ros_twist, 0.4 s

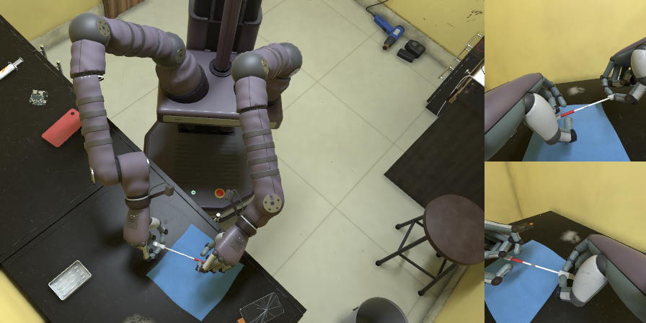R 691 -184 61, 19 48 -86, 93 -36 0, 0, tips 17 29 122, 17 52 123, 7 38 65, -9 37 57, -23 35 52. L 727 -82 65, 18 -58 -79, -85 31 -42, 9, tips 16 -23 121, 16 -60 123, 7 -35 80, -9 -32 70, -22 -32 63. Camera 1081 -174 1282, -47 16 -87, 4 99 16

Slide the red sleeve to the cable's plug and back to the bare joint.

right_twist: {linear: {x: 0.000, y: 0.000, z: 0.000}, angular: {x: 0.00, y: 0.00, z: 0.00}}
right_gripper: {position: 0.000}
right_thumb: {thumb_x: 0.000, thumb_y: 0.000, thumb_z: 0.000}
right_index: {index_x: 0.000, index_y: 0.000, index_z: 0.000}
right_middle: {middle_x: 0.000, middle_y: 0.000, middle_z: 0.000}
right_ring: {ring_x: 0.000, ring_y: 0.000, ring_z: 0.000}
right_little: {little_x: 0.000, little_y: 0.000, little_z: 0.000}
left_twist: {linear: {x: 0.002, y: -0.001, z: -0.006}, angular: {x: 0.00, y: 0.00, z: 0.00}}
left_gripper: {position: 0.009}
left_thumb: {thumb_x: 0.000, thumb_y: 0.000, thumb_z: 0.000}
left_index: {index_x: 0.000, index_y: 0.000, index_z: 0.000}
left_middle: {middle_x: 0.000, middle_y: 0.000, middle_z: 0.000}
left_ring: {ring_x: 0.000, ring_y: 0.000, ring_z: 0.000}
left_little: {little_x: 0.000, little_y: 0.000, little_z: 0.000}
